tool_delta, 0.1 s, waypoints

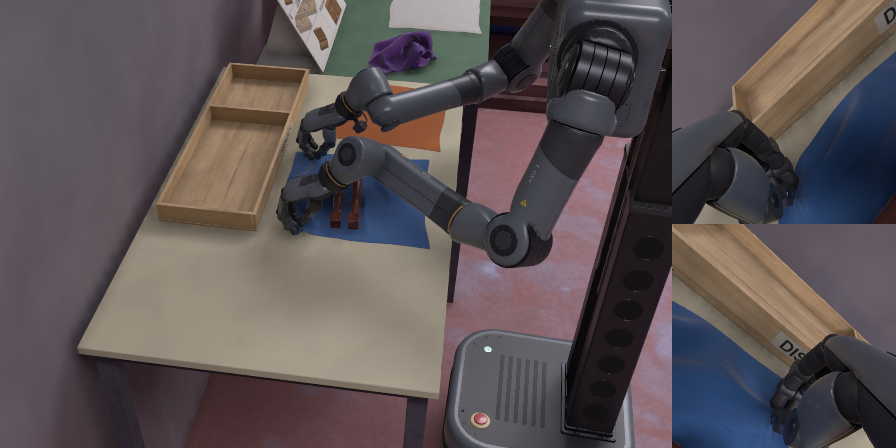R -46 1105 1549, -8 99 7, -98 -9 19, 0, tips 17 43 120, 24 56 123, 6 58 123, -13 56 121. L -74 1104 1311, -9 99 -4, 97 8 -21, 0, tips 16 -45 120, 24 -54 123, 6 -56 123, -13 -54 121. Base. Camera 1120, 0 65 76, 100 0 0

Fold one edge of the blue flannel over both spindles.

R499498494502500500500t501506499i500495499m500498500r500499500 L499500495500500500501t502494498i500504499m500502500r500501500 B500500500
